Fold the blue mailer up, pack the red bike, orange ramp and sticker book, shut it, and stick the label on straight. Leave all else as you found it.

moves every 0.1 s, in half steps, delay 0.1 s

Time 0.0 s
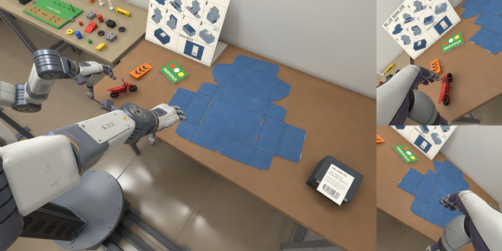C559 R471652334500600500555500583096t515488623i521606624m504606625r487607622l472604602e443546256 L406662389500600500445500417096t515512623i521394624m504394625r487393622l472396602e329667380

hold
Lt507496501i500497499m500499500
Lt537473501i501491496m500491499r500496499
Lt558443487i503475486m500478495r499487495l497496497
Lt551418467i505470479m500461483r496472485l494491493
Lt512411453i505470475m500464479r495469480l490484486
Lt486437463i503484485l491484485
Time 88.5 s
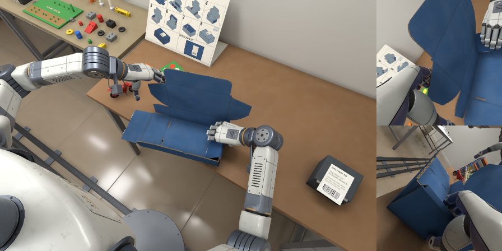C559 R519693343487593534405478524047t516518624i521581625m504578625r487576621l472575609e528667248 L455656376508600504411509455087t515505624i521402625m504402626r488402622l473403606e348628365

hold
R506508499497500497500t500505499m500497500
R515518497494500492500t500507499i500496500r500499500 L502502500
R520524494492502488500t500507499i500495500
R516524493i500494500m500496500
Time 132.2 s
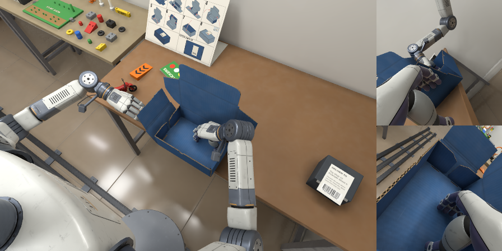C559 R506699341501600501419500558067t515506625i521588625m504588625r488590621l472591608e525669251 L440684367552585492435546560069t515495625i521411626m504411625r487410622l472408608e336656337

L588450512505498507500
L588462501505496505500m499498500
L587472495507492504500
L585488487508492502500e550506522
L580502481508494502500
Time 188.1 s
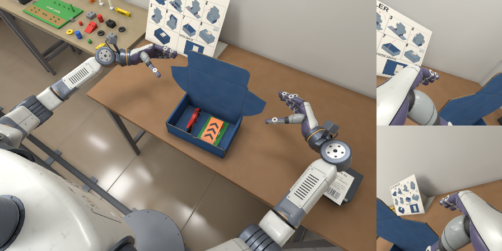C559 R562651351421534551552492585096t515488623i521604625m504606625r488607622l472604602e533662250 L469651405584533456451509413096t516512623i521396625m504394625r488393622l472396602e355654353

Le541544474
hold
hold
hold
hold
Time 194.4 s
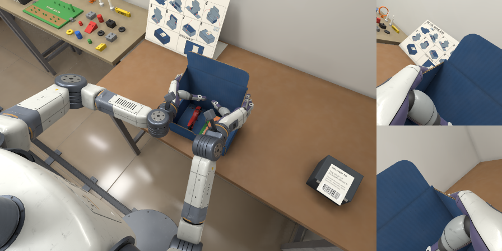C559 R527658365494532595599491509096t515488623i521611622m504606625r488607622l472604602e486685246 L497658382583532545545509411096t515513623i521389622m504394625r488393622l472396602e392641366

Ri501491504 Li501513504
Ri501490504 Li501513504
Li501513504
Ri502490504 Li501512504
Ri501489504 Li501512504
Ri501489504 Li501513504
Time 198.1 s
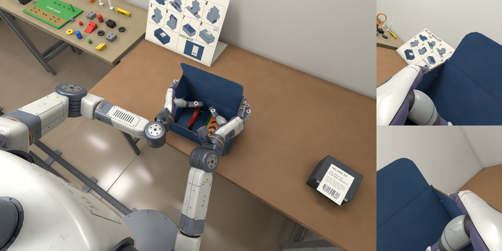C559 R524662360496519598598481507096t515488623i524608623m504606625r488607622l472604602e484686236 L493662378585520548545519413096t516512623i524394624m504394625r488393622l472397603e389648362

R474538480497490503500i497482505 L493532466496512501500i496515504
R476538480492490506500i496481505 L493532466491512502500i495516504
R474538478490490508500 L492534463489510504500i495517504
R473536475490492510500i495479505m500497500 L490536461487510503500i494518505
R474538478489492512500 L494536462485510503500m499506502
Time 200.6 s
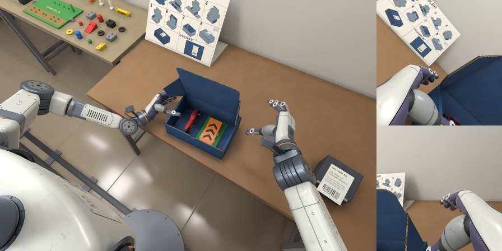C559 R546646339459563566563467570096t515488623i521606624m504606626r488607622l472604602e558618208 L478681381600506501501504400096t520512623i521394624m504394625r488393622l473399604e361643362

Lt490499499
Lt490499499
Lt490498499
Lt492499500
R499500504 Lt491499500
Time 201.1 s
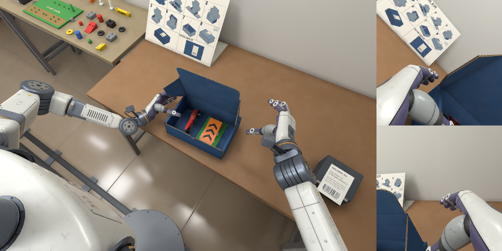C559 R546646339459563566563467570096t515488623i521606624m504606626r488607622l472604602e558618208 L479681381600506501501503400096t516512623i521394624m504394625r488393622l473399604e361643362

Lt493499500
Lt489498499
hold
Lt489498499
R492506500503502505500 L491502502t488498499
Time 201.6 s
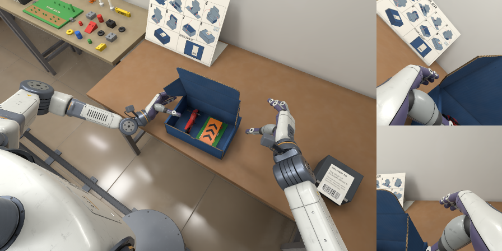C559 R546646339459563566563467570096t515488623i521606624m504606626r488607622l472604602e558618209 L479681381600506501501503400096t515512623i521394624m504394625r488393622l473399604e361643362

R478512499507506514500 L479490503
R460522497513512523500 L463476502504502501500t489498499
R449524497516516530500 L449464499507506504500t493499499e446458502
R446530502519516533500 L450450493511510507500t498500499e444446504
R451534516521516534500 L470436489516514512500t506502501
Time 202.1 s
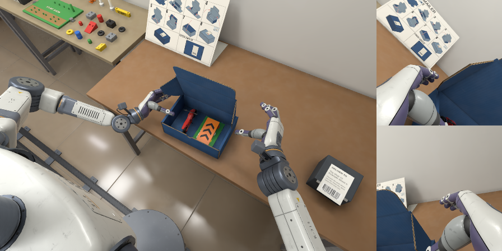C559 R538649339456550574573472562096t515488623i521606624m504606626r488607622l472604602e554629207 L471676381600508499499506400096t504510622i521394624m504394625r488393622l473398604e354639362

R461544528522514530500 L499432487515516514500t508502501
R470548540521512525500 L527438492515516514500
R475546548519510523500 L545452494512514509500t505501500
R477542548518508520500 L554466498509512506500
R477532540513508513500 L553480494
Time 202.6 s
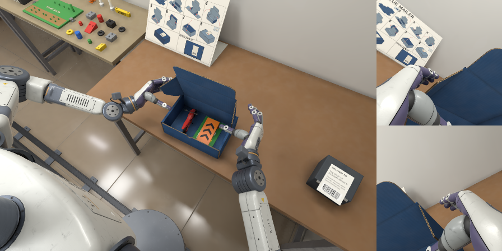C559 R530658348455526585584481550096t515488623i521606624m504606626r488607622l472604602e538659212 L474663378598518489486516402096t514512623i521394624m504394625r488393622l473398604e349628365

R475520527506510508500 L546490488502498502500
R475506519502514502500 L537498482500488500500
R474500515500516500500 L533500481500484500500e549514511
R476500515500518498500e438542527 L533502483500478500500
R478500516500522500500e430542529 L532500485500470500500
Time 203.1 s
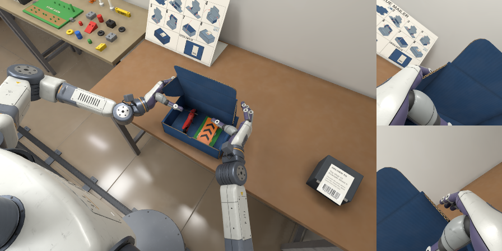C559 R524661354463520591590482541096t515488623i521606624m504606626r488607622l472604602e522673219 L484661375598519494491517402096t515512623i521394624m504394625r488393622l472398604e359631368

R482502514500524500500 L527502488500464500500
R485500511500526500500 L523502491500462500500
R488502509500528500500 L518504494500460500500
R487502511500528500500e408528536 L517502496500460500500
R487502511500528500500i501498501e427520535 L519502496500460500500
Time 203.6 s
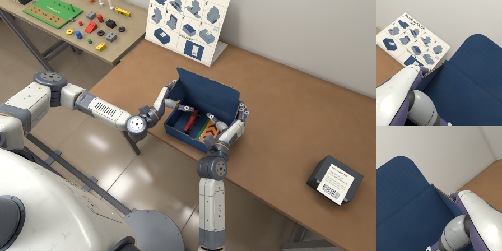C559 R522662357483520596596483521096t515488623i521608623m504606626r488607622l472604602e503683227 L490661374595519524521517404096t515512623i521393623m504394625r488393622l472398603e374639367

R489502512500526500500e447512533 L521502499500460500500
R489502512500524500500i501495502e460508532 L519502496500464500500i501503501
R489502512500522498500i501493503e465504529 L517502496500468500500i501505502e559544466
R490500510500516498500i500492503e474502523 L513502497500476500500i501506502e540542468
R490500508i500491503e485500513 Li501508503e523528479
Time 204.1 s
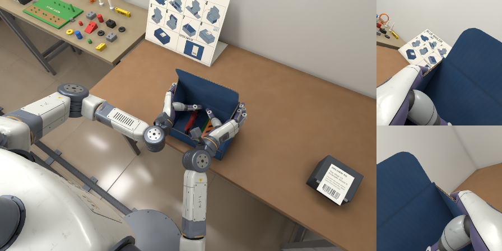C559 R522662359504520598598482500096t515488623i521611622m504606626r488607622l472604602e490686234 L492662375584519551548517414096t515512623i521389622m504394625r488393622l472398603e390648362

Ri500490504e494500507 Li500509503
Ri501490503 Li500510503
Li500512504
Ri501491503 Li501513504
Li501514504
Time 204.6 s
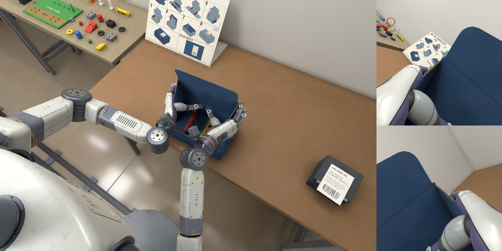C559 R522662359506520598598482497096t515488623i521607624m504606626r488607622l472604602e488686235 L492662376582519554552517416096t515513623i521392623m504394625r488393622l472397603e392652360

Li500516504
Ri501490503 Li500516504
Ri501489503 Li500516504
Ri501489503 Li500515504
Ri501489503
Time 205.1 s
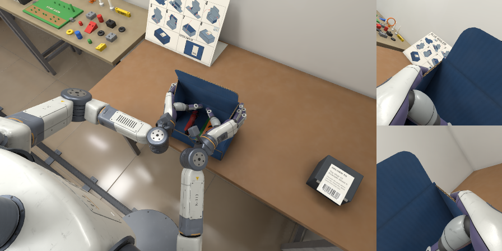C559 R522662359506520598598482497096t515488623i521606624m504606626r488607622l472604602e488686235 L492661376582519554552517416096t515512623i521397624m504394625r488393622l472397603e392652360

Ri501488503
Ri501487504 Li500512503
Ri501486504
Ri501486504
hold
L510502494
R484504500500498498500e510500494 L505506487502502500500e500514490
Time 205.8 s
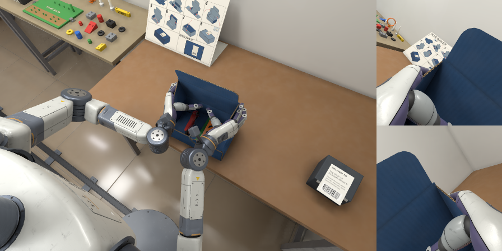C559 R522662359507520598598483497096t515488623i521605624m504606626r488607622l472604602e488686235 L492661376582519555552517416096t515512623i521397625m504394625r488393622l472397603e392652360

R477510493501496496500e521498480 L499510479504502501500i501512503e492528480
R473516486503494495500e534496469 L494516472504504501500e488530479
R473518482501492494500e526496467 L494518472504506501500
R475520482500492498500e516498467 L494520472502508500500i500512503
R475520484498490500500e507498469 L494520472500510500500
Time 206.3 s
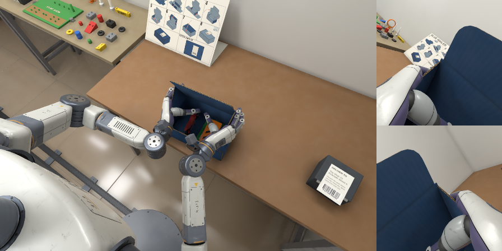C559 R520664354506518598598480498096t515488623i521605624m504606626r488607622l472604602e493685230 L489664372582518554551519416096t515512623i522396625m504394625r488393622l472397603e389656357

R475520484498488502500 L494520472496510501500
R475520484495488503500 L494520472493510503500i499512503
R475520484495488505500 L494520474493512503500
R475522482492486506500 L492522473491514502500
R477522483492486506500m500499500 L492522473491514502500i499512503
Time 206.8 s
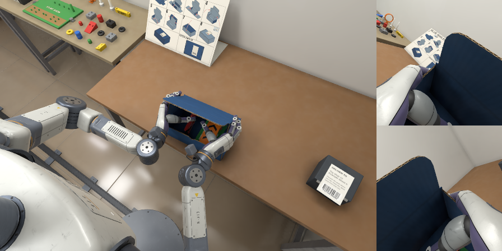C559 R517669349499520598598483505096t515488623i522605624m504608625r488607622l472604602e494685222 L486668366585520548545517412096t515512623i521397625m504393625r488393622l472397603e385657356

R477522483492486506500i499486503 L494522472489512502500
R480516489493490505500m499496500 L497516479491510502500
R487508495495492503500 Lm499504501
Ri500494502m500494501 Lm499505501r500501500
Ri500494502m500493502 Lm499506501
